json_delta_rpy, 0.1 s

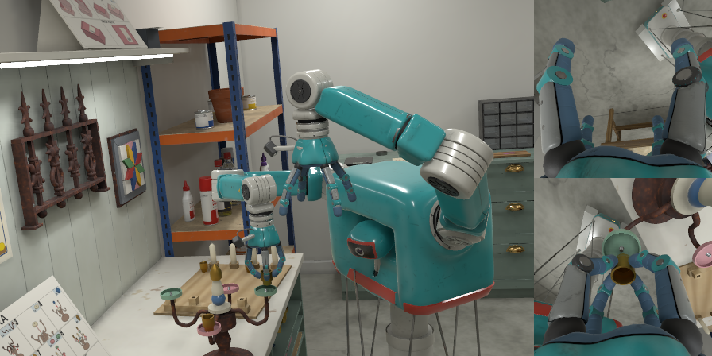R 368 -71 240, 1 0 -100, -35 -94 -1, 23, tips 0 -17 123, 18 0 123, 0 19 123, -18 0 123. L 384 274 490, 0 0 -100, 0 -100 0, 126, tips 0 73 123, 73 0 123, 0 -73 123, -73 0 123. Base. Camera 891 1271 774, -37 -91 -20, -91 39 -9

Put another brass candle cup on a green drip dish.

{"right": {"position": {"x": 1.5, "y": 1.5, "z": -1.3}, "rotation": {"roll": -0.4, "pitch": -0.6, "yaw": 0.0}, "grip": 0.06}}
